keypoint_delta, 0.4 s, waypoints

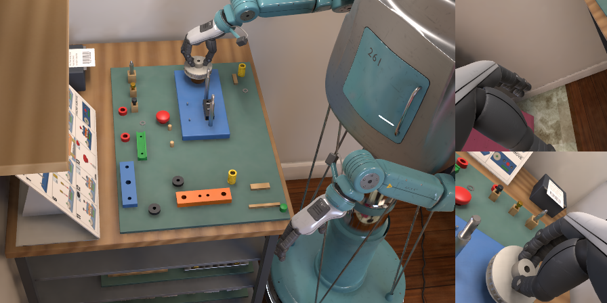R 15 1224 1380, -4 100 0, -100 -4 1, 19, tips 16 27 124, 24 61 125, 7 62 125. L 257 1184 770, 0 100 0, 84 0 55, 96, tips 15 12 123, 21 -106 124, 4 -106 125. Base. Camera 2105, 6 76 65, 100 -8 0

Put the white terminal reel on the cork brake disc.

R500529500484500499514501499t502514496i499493497m500493497 L500500500 B500500500
